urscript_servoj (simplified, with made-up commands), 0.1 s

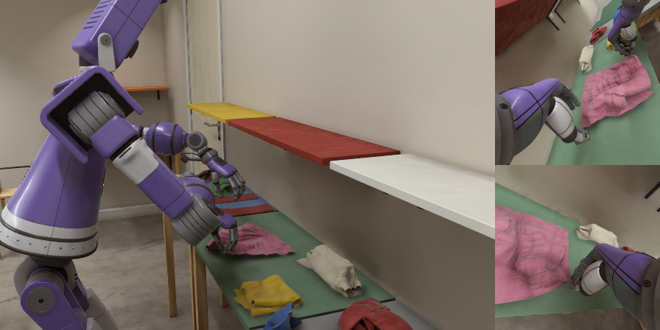R joints 56 13 -83 106 4 -107 104, 375 21 53, 0 1 -100, 91 -42 -1, 0, tips 15 41 123, 21 55 125, 4 52 124, -13 49 121. L joints 38 66 -34 103 85 -44 -42, 467 279 136, 19 0 -98, -56 82 -11, 54, tips 15 -12 124, 21 -81 125, 4 -81 126, -13 -82 121. Torso joints 491. Base. Camera 17 -1287 605, 31 93 -22, 95 -32 -2
right: servoj([0.9855, 0.2354, -1.4547, 1.8443, 0.0762, -1.8654, 1.8199])
right: rq_move(255)
right: set_thumb([0.015, 0.041, 0.123])
right: set_index([0.021, 0.055, 0.125])
right: set_middle([0.004, 0.052, 0.124])
right: set_ring([-0.013, 0.049, 0.121])
left: servoj([0.6685, 1.1514, -0.5891, 1.7968, 1.4902, -0.7663, -0.7375])
left: rq_move(111)
left: set_thumb([0.015, -0.012, 0.124])
left: set_index([0.021, -0.081, 0.125])
left: set_middle([0.004, -0.081, 0.126])
left: set_ring([-0.013, -0.082, 0.121])
set_torso([0.491])
set_base([0.000, 0.000, 0.0000])

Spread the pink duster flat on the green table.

right: servoj([0.9745, 0.3026, -1.4670, 1.9362, 0.0641, -1.8526, 1.7843])
right: set_thumb([0.016, 0.047, 0.121])
right: set_index([0.020, 0.049, 0.123])
left: servoj([0.6682, 1.1522, -0.5891, 1.7985, 1.4888, -0.7660, -0.7357])
left: set_thumb([0.015, -0.013, 0.124])
left: set_index([0.021, -0.082, 0.125])
set_base([0.000, 0.000, -0.0001])
